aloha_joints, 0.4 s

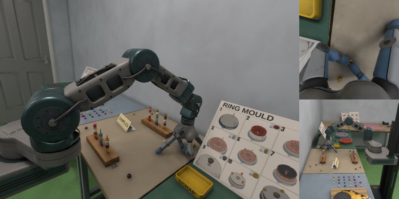R joints 67 -56 55 73 0 52 -71, 601 -244 -4, 0 0 -100, 50 87 0, 7, tips 0 -12 128, 124 0 138, 0 14 128, -123 0 139. Torso joints 572. Base. Camera 79 -560 442, 64 71 -31, 76 -65 7
[1.171, -0.984, 0.960, 1.269, 0.004, 0.909, -1.240, 0.04, 0.000, -0.012, 0.128, 0.124, 0.000, 0.138, 0.000, 0.014, 0.128, -0.123, 0.000, 0.139, 0.572, 0.000, 0.000, 0.000]

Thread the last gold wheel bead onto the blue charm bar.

[1.183, -1.006, 0.876, 1.309, 0.004, 0.954, -1.221, 0.00, 0.000, -0.010, 0.125, 0.112, 0.000, 0.147, 0.000, 0.009, 0.124, -0.112, 0.000, 0.149, 0.572, 0.000, 0.000, 0.000]
